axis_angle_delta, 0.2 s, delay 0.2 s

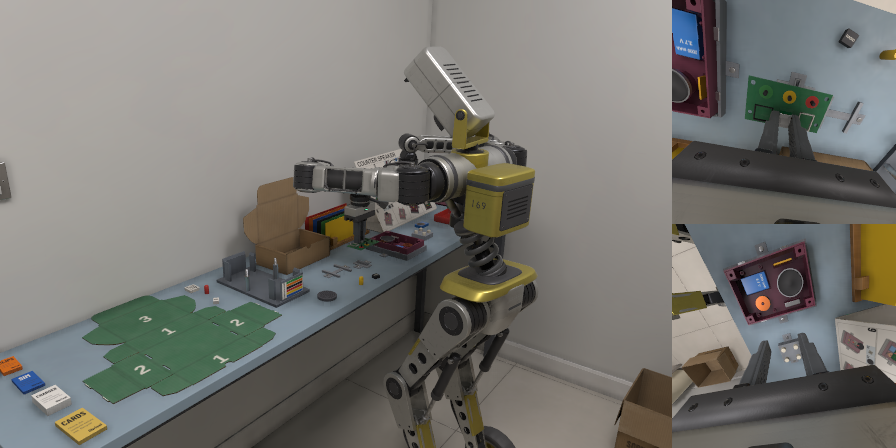R 418 -160 168, 0 0 -100, 99 14 0, 39. L 400 82 85, 0 0 -100, -20 98 0, 15. Base. Camera -900 1265 727, 73 -61 -32, -64 -77 0

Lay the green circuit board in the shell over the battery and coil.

right position: -3.1 -4.8 6.9; rotation: -0.04 0.00 -1.00 6.3
left position: -0.8 -9.9 0.5; rotation: -0.95 -0.30 0.03 0.2; gripper: 0.0
base: 0.0 0.0 0.0
